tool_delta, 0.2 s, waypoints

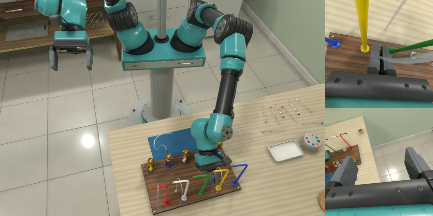R -275 518 561, 6 43 -90, -100 -4 -8, 94. L 192 863 329, 17 67 -73, -96 -5 -27, 3. Camera 935, 1 79 61, 100 -1 0

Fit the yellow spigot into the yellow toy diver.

L510502468501503500497
